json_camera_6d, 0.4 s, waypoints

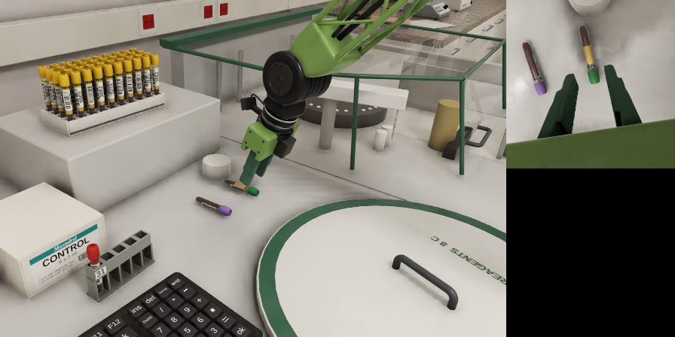R -3 19 896, -32 72 61, 57 -37 73, 36. Camera 479, 4 -88 -47
{"arm": {"position": [-0.003, 0.019, 0.896], "rotation": [-0.754, -0.586, 0.298, 0.573, -0.365, 0.733], "gripper": 0.036}}

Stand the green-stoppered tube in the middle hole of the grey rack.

{"arm": {"position": [-0.003, 0.025, 0.899], "rotation": [-0.753, -0.587, 0.296, 0.573, -0.366, 0.733], "gripper": 0.036}}
